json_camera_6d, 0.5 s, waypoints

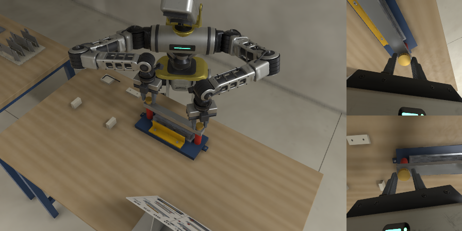R -108 -72 1327, -1 64 77, 92 32 -25, 38. L 109 41 1239, -1 64 77, 98 -16 15, 38. Base. Camera 1119, 1 -64 -77
{"right": {"position": [-0.108, -0.072, 1.327], "rotation": [0.402, -0.701, 0.590, 0.915, 0.317, -0.247], "gripper": 0.038}, "left": {"position": [0.109, 0.041, 1.239], "rotation": [-0.221, -0.754, 0.619, 0.975, -0.163, 0.149], "gripper": 0.038}, "base": [0.000, 0.000, 0.000]}

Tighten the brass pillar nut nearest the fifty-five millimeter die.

{"right": {"position": [-0.108, -0.072, 1.326], "rotation": [-0.685, -0.565, 0.459, 0.728, -0.522, 0.444], "gripper": 0.038}, "left": {"position": [0.109, 0.040, 1.239], "rotation": [-0.984, -0.146, 0.105, 0.180, -0.756, 0.630], "gripper": 0.038}, "base": [0.000, 0.000, 0.000]}
